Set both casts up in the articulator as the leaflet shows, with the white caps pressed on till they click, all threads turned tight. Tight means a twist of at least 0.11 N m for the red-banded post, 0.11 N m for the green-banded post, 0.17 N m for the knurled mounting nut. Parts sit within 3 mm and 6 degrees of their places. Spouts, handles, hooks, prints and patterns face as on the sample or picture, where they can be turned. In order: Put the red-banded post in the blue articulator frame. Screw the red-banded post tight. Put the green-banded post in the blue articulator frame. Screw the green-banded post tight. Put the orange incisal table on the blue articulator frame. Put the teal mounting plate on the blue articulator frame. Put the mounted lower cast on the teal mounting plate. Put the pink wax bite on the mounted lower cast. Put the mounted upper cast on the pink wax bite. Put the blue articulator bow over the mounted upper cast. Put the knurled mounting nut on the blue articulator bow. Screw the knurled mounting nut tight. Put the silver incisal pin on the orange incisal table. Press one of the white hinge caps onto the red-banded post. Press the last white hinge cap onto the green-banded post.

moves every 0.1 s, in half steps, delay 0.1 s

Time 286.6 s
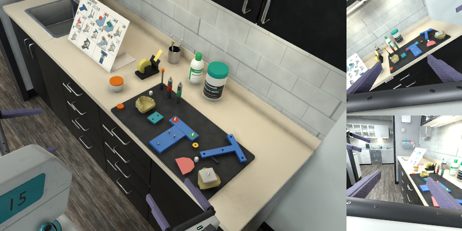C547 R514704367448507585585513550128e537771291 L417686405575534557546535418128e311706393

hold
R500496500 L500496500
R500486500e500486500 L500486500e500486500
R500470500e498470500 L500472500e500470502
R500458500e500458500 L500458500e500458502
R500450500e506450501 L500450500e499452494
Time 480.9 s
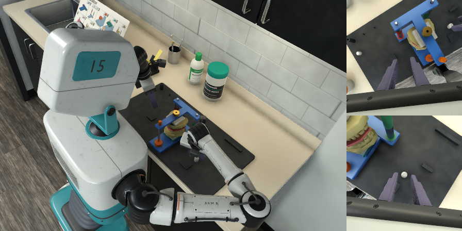C547 R548756435514594532592500462036e574694347 L499726483527596510536500407035e418669515

L487540596504484498500
L487544594502484498500
L489546594502486498500
L491546592504486498500
L491546592504486498500e471518497
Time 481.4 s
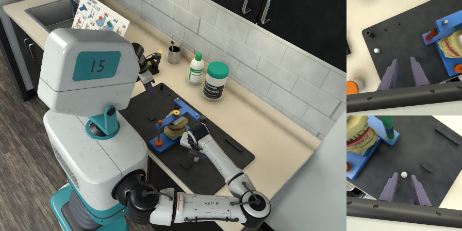C547 R549756435514594532592500462036e574694347 L496736507527595515548500412035e405680517

L490548590502486496500
L492550588502486496500
L493552581502488498500
L497544561502492498500
L500532538502494498500
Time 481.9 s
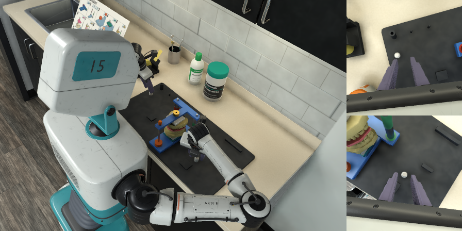C547 R548756435514594532592499462036e574694347 L493751533527594520559500419035e400686516

L502516518
hold
hold
hold
L502510502
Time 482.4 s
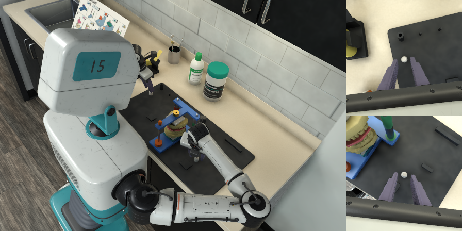C547 R549756435514594532592499462036e574694347 L493755538527594521561500421035e400687516

L507524505
L509530505
L509528505
L507524505
L507518505
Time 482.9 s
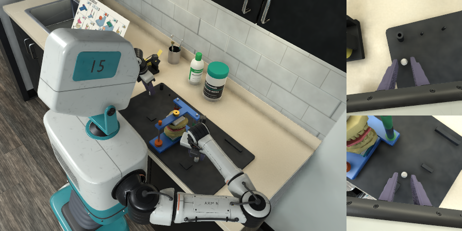C547 R549756435514594532592499462036e574694347 L495762540527594521561500421035e402689517

L502510502
hold
L500500500
L500500500500500500465
hold
hold
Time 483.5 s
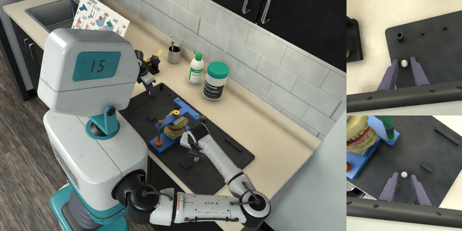C547 R548756435514594532592499462036e574694347 L495764540527594521561500421035e403689517

hold
hold
hold
L500496500
L502478498
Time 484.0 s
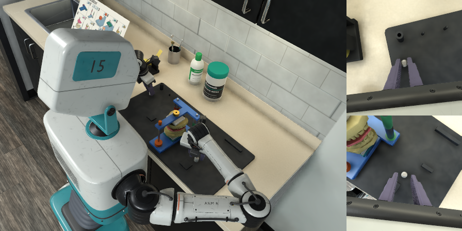C547 R549756435514594532592499462036e574694347 L495764540527594521561500421018e403689517

L507458493
L519440472500504500500e512476501
L532430450500506502500e529470503
L541426437500506502500e539468503
L544428430500508500500e542466501
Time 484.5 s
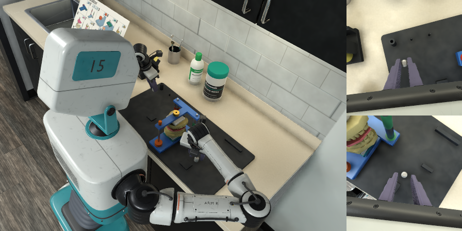C547 R548756435514594532592499462036e574694347 L501749532527594521559501419018e406685517

L546430428500510500500
L548432428498510500500
L550434426498508500500
L550436426500508500500
L549440424500508500500
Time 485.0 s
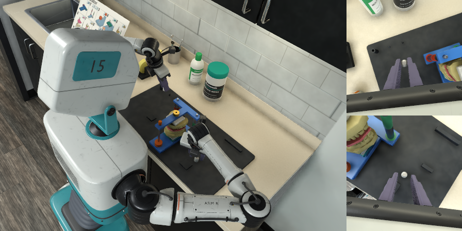C547 R549756435514594531592499462036e574694348 L512732515529594518553500415018e420675517

L551446421500508500500e564456480
L549460424500508500500
L544480432500506500500
L527504459
L510522485498502498500
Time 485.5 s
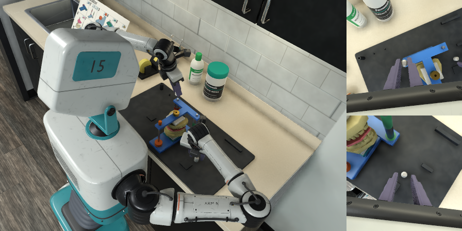C547 R549756435514594532592499462036e574694348 L527720493529594517547501412018e437666512

L502518498
L500506502
hold
hold
hold
L500506500
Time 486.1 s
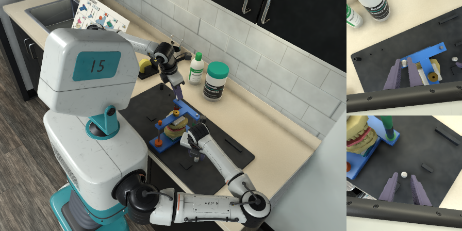C547 R549756435514594532592499462036e574694347 L527723493530594516546500411018e438667512

L500510500
L498512500500498500500
L498512500
L500512500
L500512500
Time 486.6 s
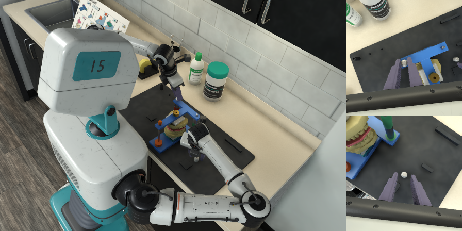C547 R548756435514594532592499462036e574694347 L527725493530594516547500412018e438668513

L500510500
hold
hold
L500512500
L500520500
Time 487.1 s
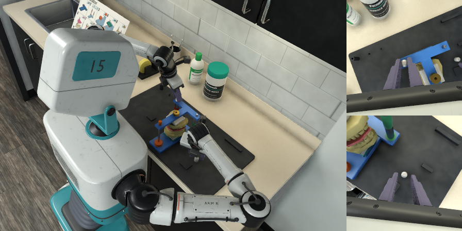C547 R548756435514594532592499462036e574694347 L527727493530594516547500412018e438669513

L500528500
L500536500
hold
L500536500
hold
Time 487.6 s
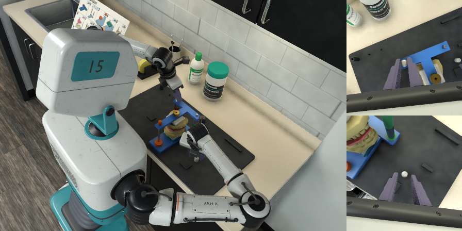C547 R548755435514594532592499462036e574694348 L527727493532593517547500412018e438669513

hold
L500530500
L500524500
L500516500
L500508500
L500502500
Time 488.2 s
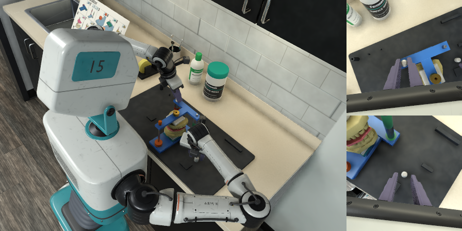C547 R548756435514594532592499462036e574694347 L527727493531594517547500412018e438669513

L500498500
L500496500
hold
hold
L500500500
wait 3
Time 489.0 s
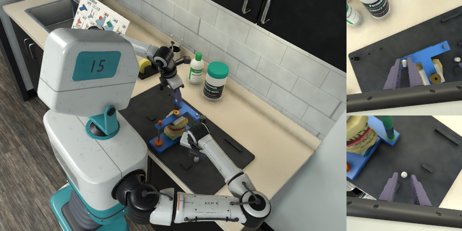C547 R548755435514594532592499462036e574694347 L527727493530594516547500412018e438669513

R502512504 L500500500500500500514
R503524508
R503530510
R503528510
R503524510
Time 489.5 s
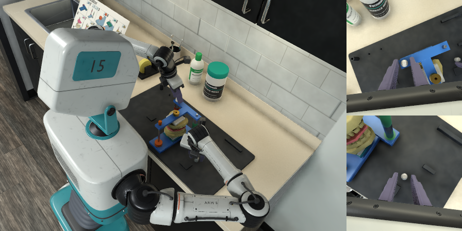C547 R549760437514594531592499462036e574696349 L527727493530594516547500412032e438669513

R503520508
hold
hold
hold
R500500500500500502464
hold
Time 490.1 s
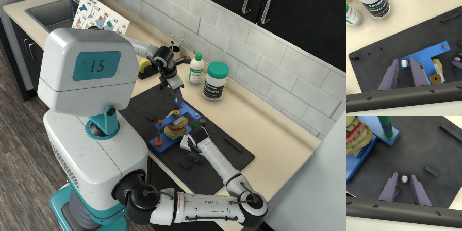C547 R550764438514594532592499462036e574699350 L527727493530594516547500412032e438669513

hold
hold
hold
hold
R500490500
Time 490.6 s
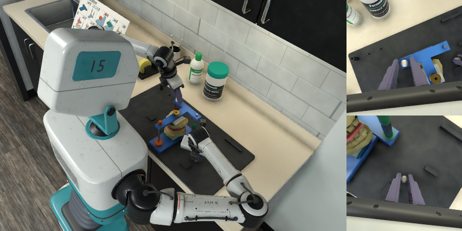C547 R550764438513594532592500462018e574699349 L527727493530594516547500412032e438669513

R500472500
R500446504 L498492498
R499420510500498500500 L494476497
R499406522498496498500 L497468512500498500540
R496404535498494498500 L507470541500494500540
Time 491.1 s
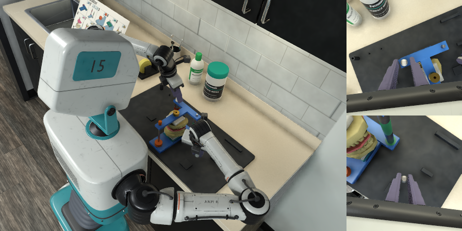C547 R550755439513594532592500462018e574694350 L527726492530594516547500412032e438668513

R496410549500494500500e492448549 L517480562500494500540
R495416561 L525490572500494500540
R496424571500496500500 L524496564500494500533
R495432579500494500500 L518498546502494500500
R494448583502494500500 L509498527
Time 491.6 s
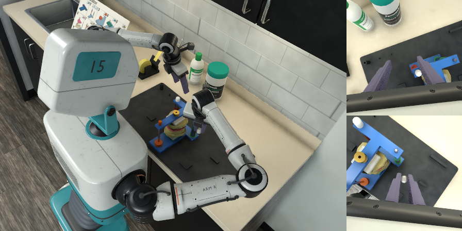C547 R548729453511594531594500466018e571681365 L531720507529594517552500414078e439669513

R493466581 L503498512
R495488563502498498500
R500512532
R501520510
hold
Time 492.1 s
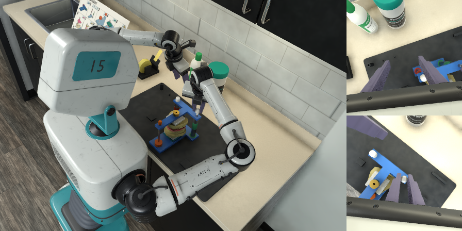C547 R547722471511594532595499470018e565677381 L532720511529594518553500415079e440669512

hold
L500500500
hold
R502504500
R502508500
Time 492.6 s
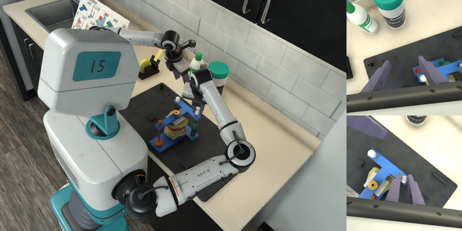C547 R547723471511594532595499470018e565677381 L532720511529594518553500415079e440669512

R500510500
R500512500
R500512502
R500512502
R500510500
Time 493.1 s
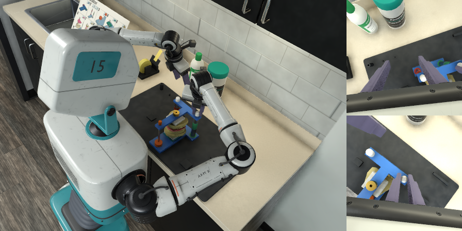C547 R547726471511594532595499469018e566679381 L532720511529594518553500415079e440669512

R500508500502500502500
hold
hold
hold
R500512500
R500522500
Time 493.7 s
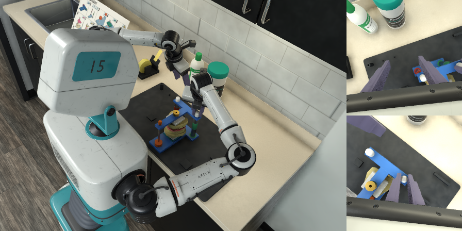C547 R547727471510594533595500469018e566680380 L532720511529594518553500415079e440669512

R500530500498500500500
R500536500
R502536500
hold
hold
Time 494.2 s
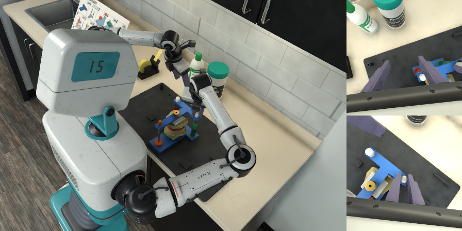C547 R547727471511593535595500469018e567680379 L532720510529594519553500415079e440669512

R500530500
R500524500
R500518500
R500510500
R500504500
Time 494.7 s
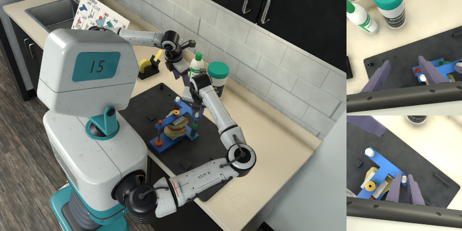C547 R547727471511593534595500469018e566680380 L532720511529594519553500415079e440669512

R500498500
hold
hold
R500498500500500500514
hold
hold
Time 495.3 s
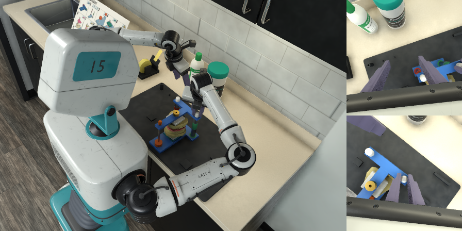C547 R547727471510594533595500470018e566680380 L532720511529594518553500415079e440669512

hold
hold
R500500500
R500492498
R501478492
R518470480500498500500
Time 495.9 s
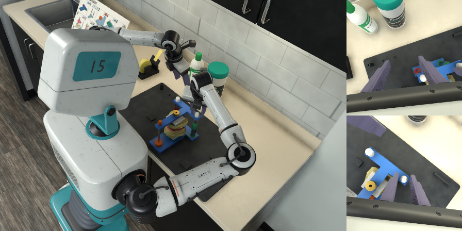C547 R547726471510594533595500469032e566679380 L532720511529594518553500415079e440669512

R545474469498496500500
R568484462496494500540
R582492460496492500540
R584498462496492500540
R580500462498494500540
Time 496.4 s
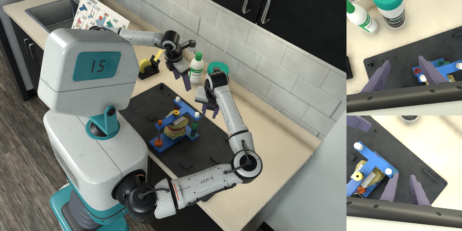C547 R560721463509595531596500474032e569679371 L532720511529594518553500415079e440669512

R569500468498494500527
R550498476
R529498487
R512498497
hold
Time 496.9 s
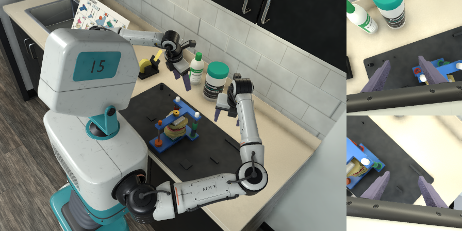C547 R576720455507595530598500478080e572680364 L532720511529594518553500415079e440669512

hold
hold
hold
hold
hold
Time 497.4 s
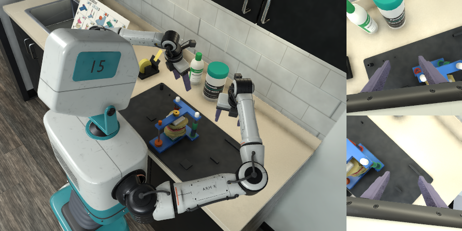C547 R577720455507595530597500478080e572680364 L532720511529594518553500415079e440669512

hold
hold
hold
hold
hold
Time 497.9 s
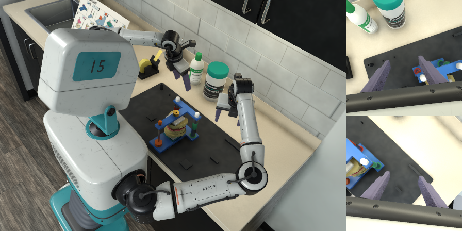C547 R577720455507595530597500478080e572680364 L532720511529594518553500415079e440669512

done
